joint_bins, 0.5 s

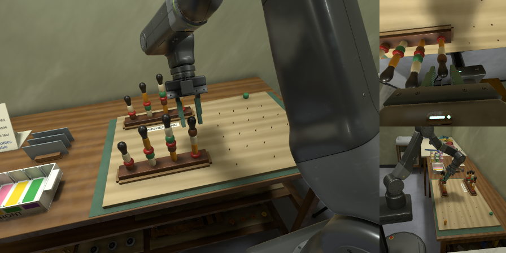R joints -20 42 76 12 89 23, 479 140 181, -50 4 -87, -9 -100 0, 37. Torso joints 472. Base. Camera 16 243 533, 77 -16 -61, -27 -96 -9

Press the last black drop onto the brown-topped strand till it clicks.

128 127 124 128 132 129 86 128 128 128 128
